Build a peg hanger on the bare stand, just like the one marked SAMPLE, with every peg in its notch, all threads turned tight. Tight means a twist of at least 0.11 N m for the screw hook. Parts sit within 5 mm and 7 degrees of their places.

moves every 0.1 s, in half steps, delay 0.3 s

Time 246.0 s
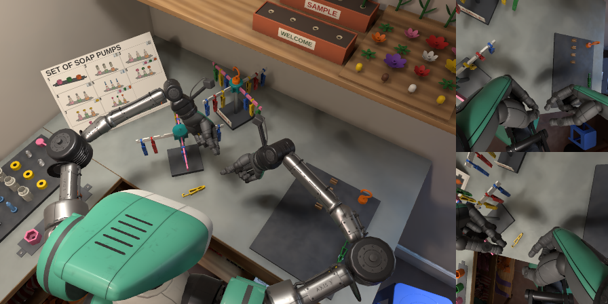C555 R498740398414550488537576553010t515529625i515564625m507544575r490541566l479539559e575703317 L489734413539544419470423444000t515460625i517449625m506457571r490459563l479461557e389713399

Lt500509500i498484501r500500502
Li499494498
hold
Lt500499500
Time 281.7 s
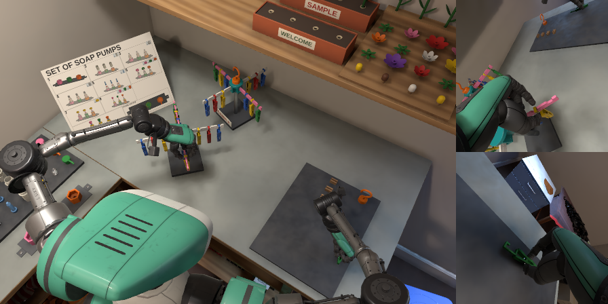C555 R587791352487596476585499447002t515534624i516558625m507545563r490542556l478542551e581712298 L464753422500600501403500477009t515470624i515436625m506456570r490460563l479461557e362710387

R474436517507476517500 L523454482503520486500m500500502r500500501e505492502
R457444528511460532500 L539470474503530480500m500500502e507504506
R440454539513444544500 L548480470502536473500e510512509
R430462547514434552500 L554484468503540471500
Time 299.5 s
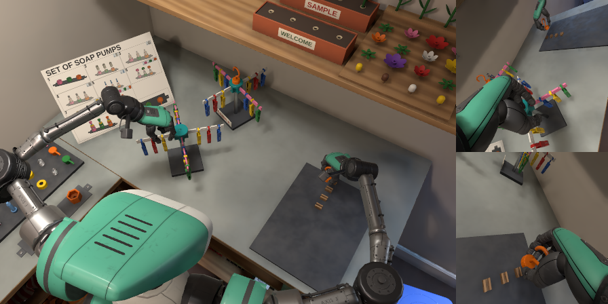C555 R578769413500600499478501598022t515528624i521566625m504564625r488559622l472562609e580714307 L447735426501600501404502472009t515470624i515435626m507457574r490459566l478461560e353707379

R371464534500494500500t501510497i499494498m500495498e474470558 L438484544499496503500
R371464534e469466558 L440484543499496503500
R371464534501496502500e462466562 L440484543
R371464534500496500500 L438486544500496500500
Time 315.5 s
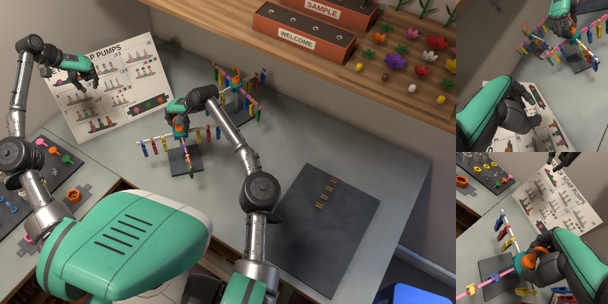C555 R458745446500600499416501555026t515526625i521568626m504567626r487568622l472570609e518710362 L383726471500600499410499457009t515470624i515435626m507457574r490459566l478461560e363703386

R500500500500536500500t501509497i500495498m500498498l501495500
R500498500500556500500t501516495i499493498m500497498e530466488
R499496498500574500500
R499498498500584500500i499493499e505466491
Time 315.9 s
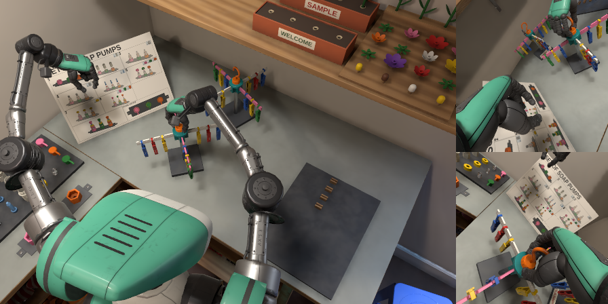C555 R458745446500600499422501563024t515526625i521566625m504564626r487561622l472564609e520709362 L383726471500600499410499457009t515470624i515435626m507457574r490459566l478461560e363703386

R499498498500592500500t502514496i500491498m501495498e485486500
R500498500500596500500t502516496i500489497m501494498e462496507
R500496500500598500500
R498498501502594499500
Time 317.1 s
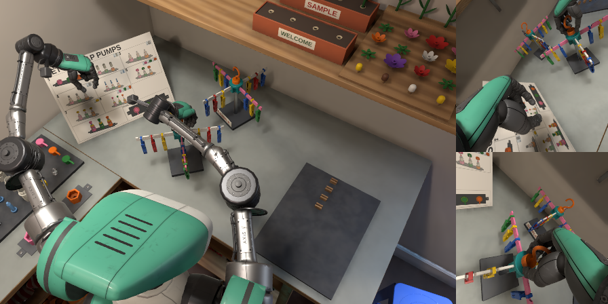C555 R458745446500600500545499589021t514530624i522566625m504565626r487560622l473561609e506703361 L383726471500600499410499457009t515470624i515435626m507457574r490459566l478461560e363703386

hold
hold
hold
hold
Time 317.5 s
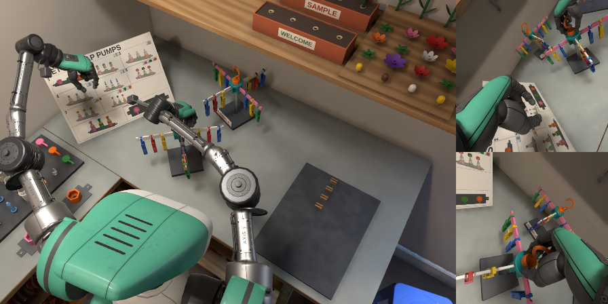C555 R458745446500600500545500589020t515530624i522566625m504565626r487560622l473561609e506703361 L383726471500600499410499457009t515470624i515435626m507457574r490459566l478461560e363703386

hold
hold
hold
Rt503512497i499492498m500495498
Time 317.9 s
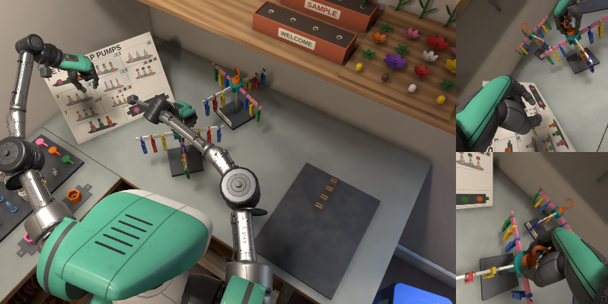C555 R458745446500600500545500589020t515530624i522566625m504565626r487560622l473561609e506703361 L383726471500600499410499457009t515470624i515435626m507457574r490459566l478461560e363703386

R501498497500496500500t501504499i500497499m500498499
R501498497500484500500t500499500i500501500m500501500r500501500l500501500
R501498497500470500500t499499500i500501500m500502500r500502500l500502500
R499498498500446500500t499499500i500502500m500502500r500503500l500503500
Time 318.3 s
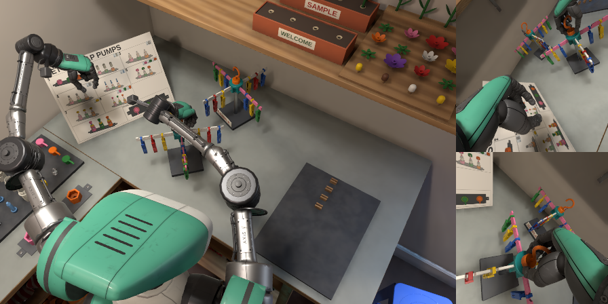C555 R458745446500600500545500589021t515529624i522566625m504564626r487560622l473561609e506703361 L383726471500600499410499457009t515470624i515435626m507457574r490459566l478461560e363703386

R499498498500424500500t500498500i500502500m500503500r500503500l500503500
R501498497500410500500t500494500i500505500m500506500r500507500l500507500
R502498499500408500500t500494500m500506500r500510500l500510500
R502500499501410502500t500496500i499502500m500503500e536520499
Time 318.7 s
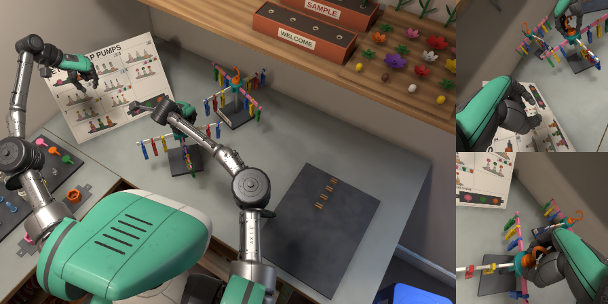C555 R458745446501600500518500598026t515527625i522569626m504567626r487562622l473564609e513703362 L383726471500600499410500457009t515470624i515435626m507457574r490459566l478461560e363703386

R500502500499412503500e514508499
R500500500501416502500e495506504
R500500500500420500500e473508507
R500502500500438500500
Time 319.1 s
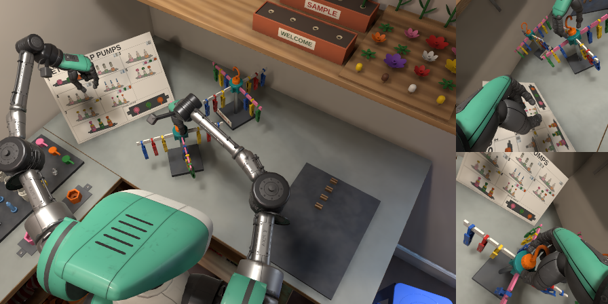C555 R458745446501600500456501590036t515521625i521573626m504572626r487572622l473573609e524708361 L383726471500600499410499457009t515470624i515435626m507457574r490459566l478461560e363703386

R500500500501458502500
R499500498501480502500
hold
hold
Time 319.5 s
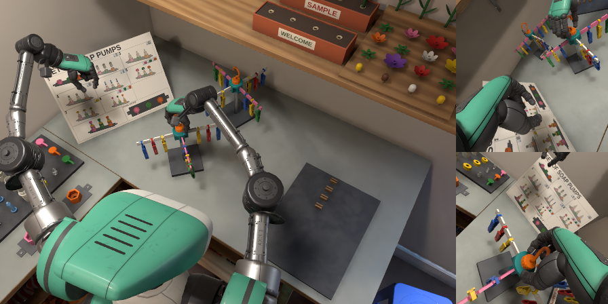C555 R458745446501600499419501558036t515521625i521572626m504572626r487572622l473574609e520710362 L383726471500600499410499457009t515470624i515435626m507457574r490459566l478461560e363703386

hold
R500500500
hold
hold
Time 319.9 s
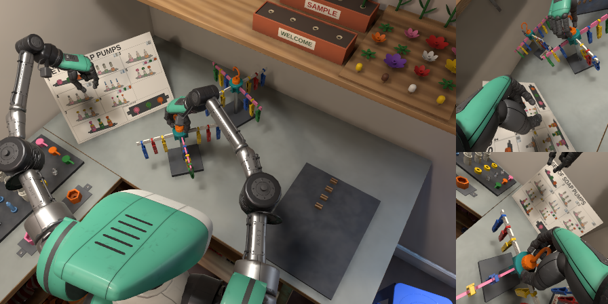C555 R458745446500600499416500554036t515521625i521572626m504572626r487572622l473574609e518711362 L383726471500600499410499457009t515470624i515435626m507457574r490459566l478461560e363703386

hold
hold
hold
hold
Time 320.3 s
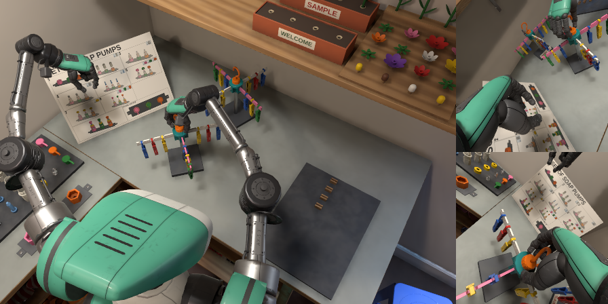C555 R458745446500600499416500554036t515521625i521572626m504572626r487572622l473574609e518711362 L383726471500600499410499457009t515470624i515435626m507457574r490459566l478461560e363703386

hold
hold
Rt500503500i500498500m500498500r500498500
R500498500499502498500t500506500i500494500m500494500r500494500l500496500
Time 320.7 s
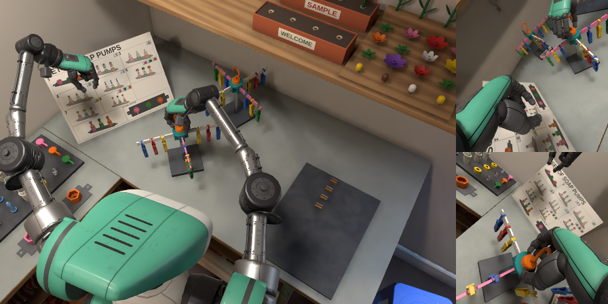C555 R458745446500600499416500554036t515521625i521572626m504572626r487572622l473574609e518711362 L383726471500600499410499457009t515470624i515435626m507457574r490459566l478461560e363703386

R500498500499506498500t500506500
R500500500500508500500t500506500i500494500m500494500r500494500l500496500
R502500499500510500500t500501500i500494500m500494500r500494500l500495500
R502500499500516500500i500499500m500494500r500494500l500495500
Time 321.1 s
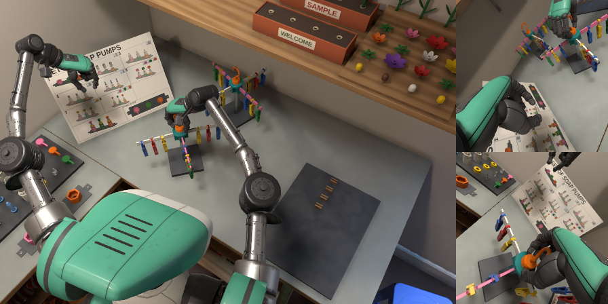C555 R458745446500600499416501554031t515524625i521570626m504570626r487570622l473573609e518711362 L383726471500600499410499457009t515470624i515435626m507457574r490459566l478461560e363703386

R502500499500536500500t500505499i500497499m500498499r500494500l500493500e527480493
R500500500500556500500t501513497i500495498m500499498l500494500
R499498498500574500500t502519495i500491498m500497498
R499498498500584500500t502519494i499490497m501495497e503464492
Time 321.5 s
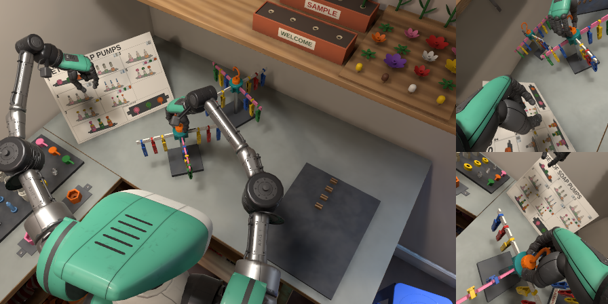C555 R458745446501600499421501561024t515525625i521565626m504564626r487562622l473567609e520710362 L383726471500600499410499457009t515470624i515435626m507457574r490459566l478461560e363703386

R499498498502590499500m501494498l500499500e485480500
R498498501502594499500t502517495i499489496m501493497l500499500
R499498503500598500500e440498507
R501498502500596500500i499489497
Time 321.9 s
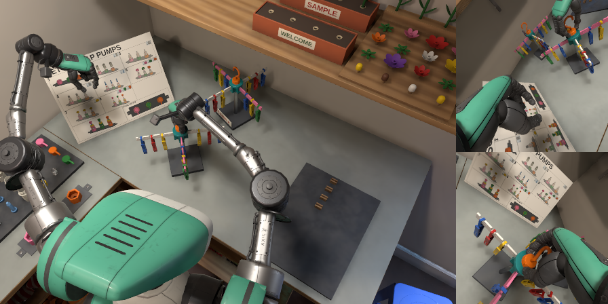C555 R458746446501600499464501593021t515529624i521565626m504565626r487559622l472561609e524703360 L383726471500600499410499457009t515470624i515435626m507457574r490459566l478461560e363703386

R500498500500576500500
R500498500502552499500
R502498499502528499500t503514497i500490498m500493498
Rt502511497i500492498m500494498
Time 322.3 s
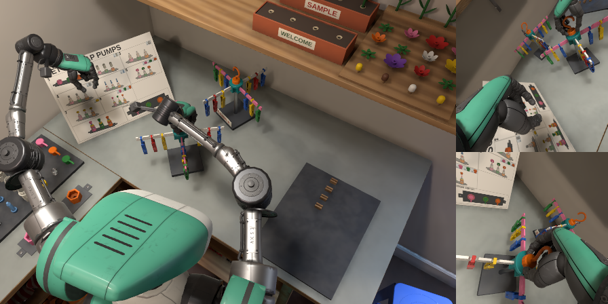C555 R458745446501600500529500596021t514529624i521565625m504565625r487559622l472560609e513702361 L383726471500600499410499457009t515470624i515435626m507457574r490459566l478461560e363703386

hold
Rt502512497
Rt502513497
hold
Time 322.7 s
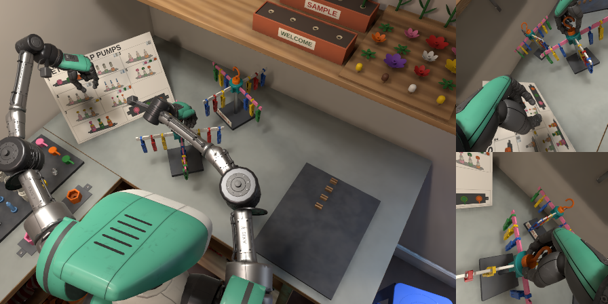C555 R458745446501600501545499589021t515528624i522564626m504564626r487559622l472560609e506702361 L383726471500600499410499457009t515470624i515435626m507457574r490459566l478461560e363703386

hold
hold
hold
hold
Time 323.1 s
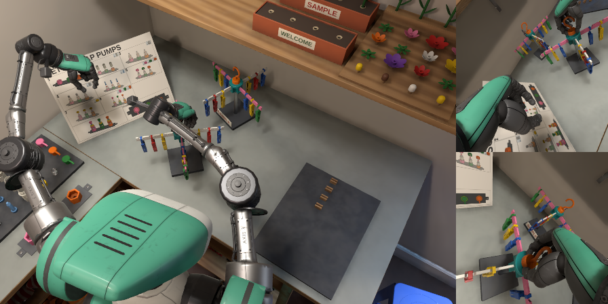C555 R458745446501600501545499589021t515528624i522564626m504564626r487559622l472560609e506702361 L383726471500600499410499457009t515470624i515435626m507457574r490459566l478461560e363703386

hold
hold
hold
R500498500t502510498i499494499m500496499
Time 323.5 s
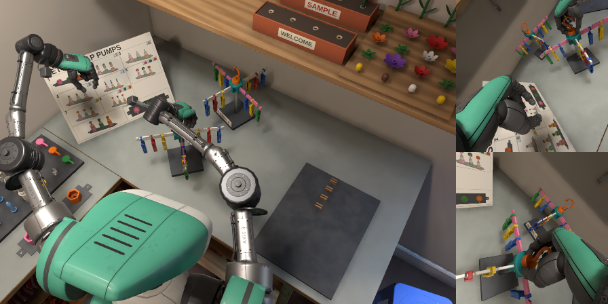C555 R458745446501600501545499589021t515528624i522564626m504564626r487559622l472560609e506702361 L383726471500600499410499457009t515470624i515435626m507457574r490459566l478461560e363703386

R500498500498496501500t501504499i500498499m500499499
R500498500498484501500t500499500i500501500m500501500
R500498500500468500500t500499500i500501500m500501500r500502500l500502500
R499498498500444500500t500498500i500502500m500502500r500503500l500503500
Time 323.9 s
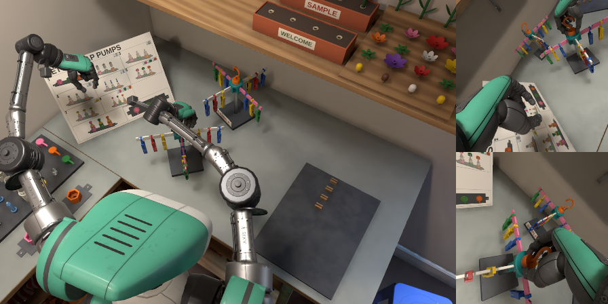C555 R458745446501600501545499589022t515528625i522564626m504564626r487559622l472560609e506702361 L383726471500600499410499457009t515470624i515435626m507457574r490459566l478461560e363703386

R501498497500424500500t500498500i500502500m500503500r500504500l500504500
R501498497501412502500t500496500i500505500m500505500r500506500l500506500e568518499
R501498497501408502500t500496500i500505500m500505500r500510500l500510500
R501500497501408502500r500510500l500510500
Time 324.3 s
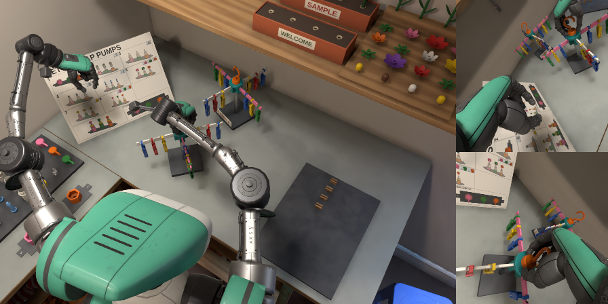C555 R458745446501600500518500598026t515525625i522567626m504566626r487561622l472562609e512703361 L383726471500600499410499457009t515470624i515435626m507457574r490459566l478461560e363703386

R499500498498412501500t500499500e514520499
R500502500498416501500i499500500e494512500
R498498501501420502500e473508507
R500502500501438502500
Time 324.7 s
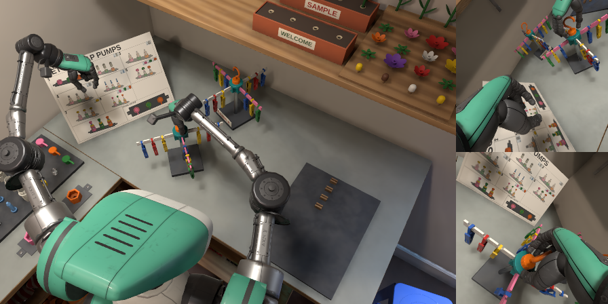C555 R458745446501600500463501593035t515522625i522572626m504571626r487570622l472572610e524708361 L383726471500600499410499457009t515470624i515435626m507457574r490459566l478461560e363703386

R500500500501458502500
R501500497500480500500e484498502
hold
hold
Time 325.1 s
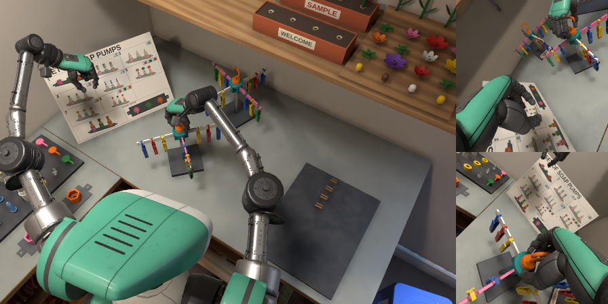C555 R458745446500600499419501558035t515521625i521572626m504572626r487573622l472574610e520710362 L383726471500600499410499457009t515470624i515435626m507457574r490459566l478461560e363703386

hold
R500500500
hold
R500500500
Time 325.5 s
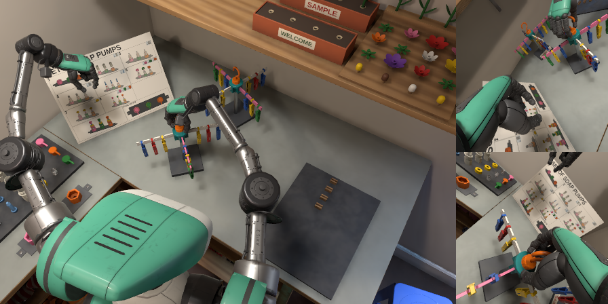C555 R458745446500600499416501554035t515521625i521572626m504572626r487573622l472574610e518710362 L383726471500600499410499457009t515470624i515435626m507457574r490459566l478461560e363703386

R501500502
hold
hold
hold
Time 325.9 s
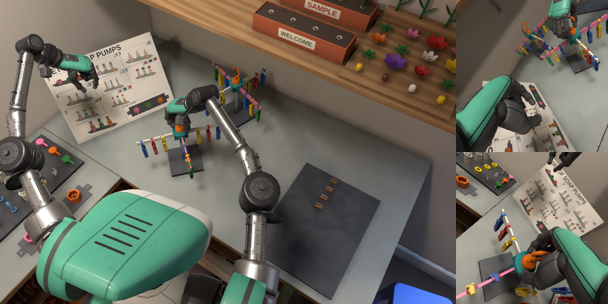C555 R458745446500600499416501554035t515521625i521572626m504572626r487573622l472574610e518710362 L383726471500600499410499457009t515470624i515435626m507457574r490459566l478461560e363703386

hold
Rt500506500i500493500m500494500r500494500l500496500
R499500498500502500500
R499500498500506500500t500506500i500493500m500494500r500494500l500495500
R499498498502508499500t500505499i500498499m500494499r500494500l500495500
R501498497502510499500t500500499m500494499r500494500l500495500
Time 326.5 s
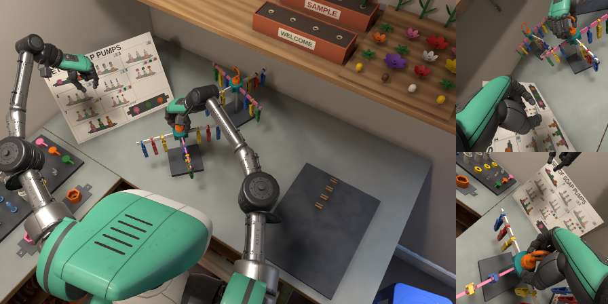C555 R458746446500600499416501554033t515522625i521570626m504571626r487572622l472574610e517710362 L383726471500600499410499457009t515470624i515435626m507457574r490459566l478461560e363703386

R502498499500516500500t500501499i500496499m500499499r500493500l500494500
R500498500500536500500t501508498i500493499m500499499l500493500
R499498498500556500500t501514497i500491498m500499499
R499498498500574500500t502515497m500498499
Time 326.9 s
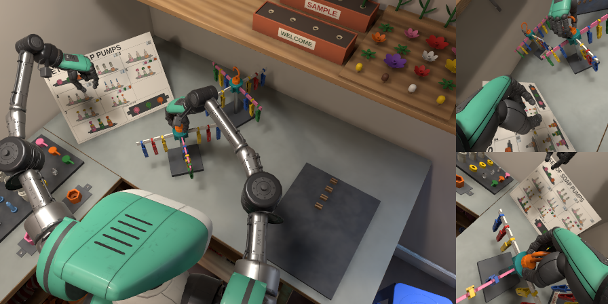C555 R458746446500600500418501558024t515526625i521566626m504564626r487563622l472567610e519710362 L383726471500600499410499457009t515470624i515435626m507457574r490459566l478461560e363703386

R499498498500584500500t502515496i499490497m500497499
R499496498500592500500t503515496i499489497m500496499e482474498
R500496500500594500500t503516495i499488496m501495498
R500496500500598500500e443500508
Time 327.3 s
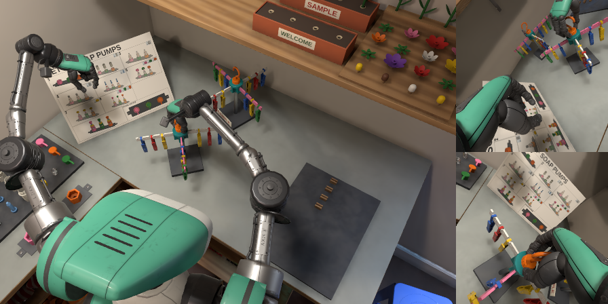C555 R458746446501600500444501583022t514528624i522565626m504564625r487559622l472561610e524705360 L383726471500600499410499457009t515470624i515435626m507457574r490459566l478461560e363703386

R500496500500596500500
R499498498500576500500i499488497m500496499
R500498500500552500500
R500498500500528500500
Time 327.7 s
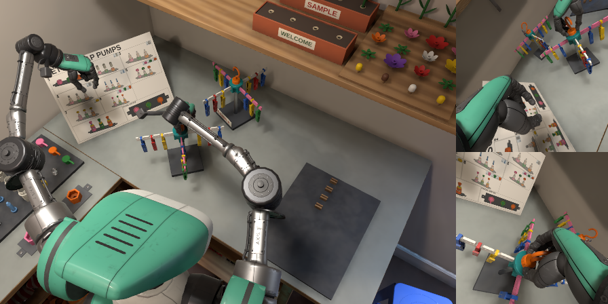C555 R459746446501600500505500600021t515529624i521565626m504564625r487559622l472560610e518701361 L383726471500600499410499457009t515470624i515435626m507457574r490459566l478461560e363703386

hold
hold
hold
hold
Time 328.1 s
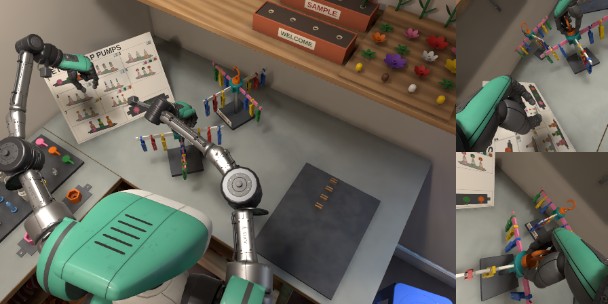C555 R458745446501600501544499590021t515529624i521566626m504564625r487559622l472560610e506702361 L383726471500600499410499457009t515470624i515435626m507457574r490459566l478461560e363703386

hold
R499498498
hold
hold
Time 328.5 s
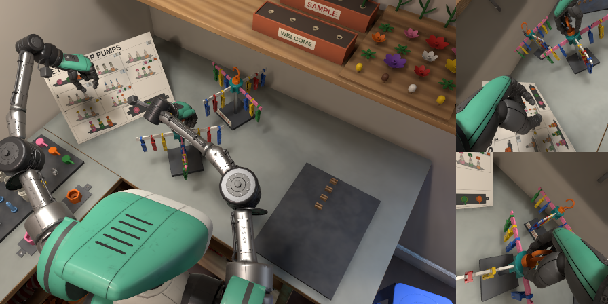C555 R458745446501600501545499589021t515529624i521566626m504564625r487559622l472560610e506702361 L383726471500600499410499457009t515470624i515435626m507457574r490459566l478461560e363703386

hold
hold
hold
hold
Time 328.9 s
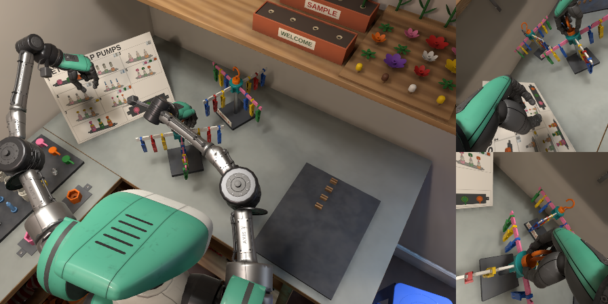C555 R458745446501600501545499589021t515529624i521566626m504564625r487559622l472560610e506702361 L383726471500600499410499457009t515470624i515435626m507457574r490459566l478461560e363703386

hold
hold
hold
hold
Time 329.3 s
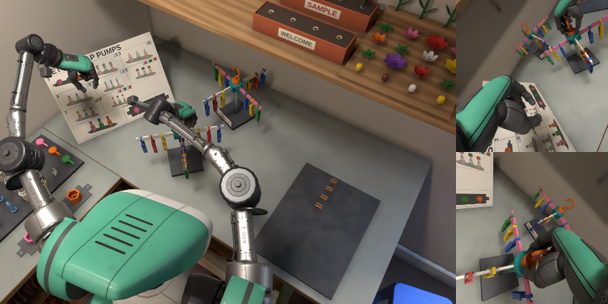C555 R458745446501600501545499589021t515529624i521566626m504564625r487559622l472560610e506702361 L383726471500600499410499457009t515470624i515435626m507457574r490459566l478461560e363703386

hold
R501498497t502508498i500493498m500497499
R500498496500496500500t500501500i500499500m500499500
R500496496498484501500t500499500i500501500m500501500r500501500l500501500
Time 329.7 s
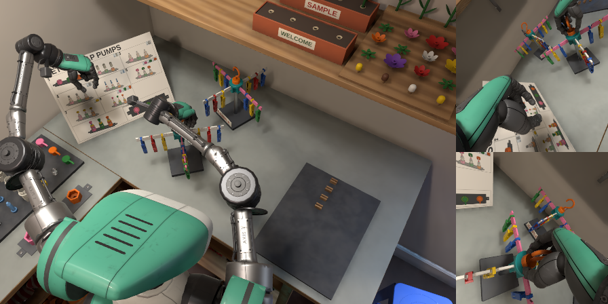C555 R458745446501600501545499589021t515529624i521566626m504564625r487559622l472560610e506702361 L383726471500600499410499457009t515470624i515435626m507457574r490459566l478461560e363703386

R499496498498470501500t500499500i500502500m500502500r500502500l500502500
R499498498500444500500t500499500i500502500m500503500r500503500l500503500
R499498498500422500500t500498500i500502500m500503500r500504500l500504500
R501498497500412500500t500495500i500505500m500507500r500509500l500509500
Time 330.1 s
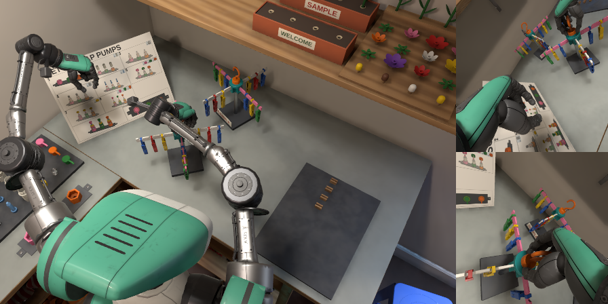C555 R458745446501600500541499591024t515527624i521567626m504564626r487559622l472560610e508702361 L383726471500600499410499457009t515470624i515435626m507457574r490459566l478461560e363703386

R502498499501410502500i500504499r500510500l500510500
R502500499501410502500i500502499m500503499r500509500l500509500
R503502501500412500500e513520501
R500502500500416500500m500499500e491504504
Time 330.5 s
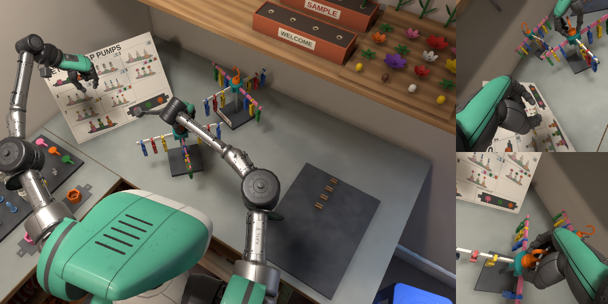C555 R458745446501600499494501600030t515525624i522570626m504569626r487564622l472566610e520705361 L383726471500600499410499457009t515470624i515435626m507457574r490459566l478461560e363703386

R500498500501420502500e474498506
R499500498501438502500
R500502500501458502500e472502505
R500500500500480500500
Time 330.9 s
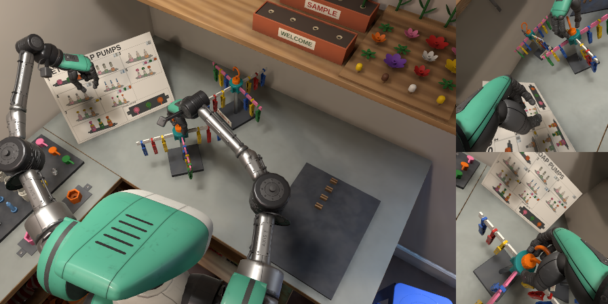C555 R458746446501600499437501578035t515522624i522572625m504572625r487573622l472574610e523709361 L383726471500600499410499457009t515470624i515435626m507457574r490459566l478461560e363703386

hold
hold
hold
hold
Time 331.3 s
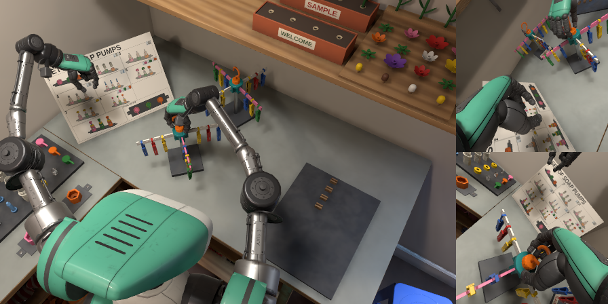C555 R458746446500600499416500554035t515521624i522572625m504572625r487573622l472574610e518709362 L383726471500600499410499457009t515470624i515435626m507457574r490459566l478461560e363703386

hold
hold
hold
hold
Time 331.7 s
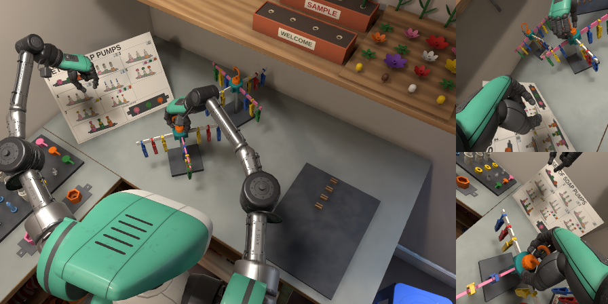C555 R458746446500600499416500554035t515521624i522572625m504572625r487573622l472574610e518709362 L383726471500600499410499457009t515470624i515435626m507457574r490459566l478461560e363703386

hold
hold
hold
hold
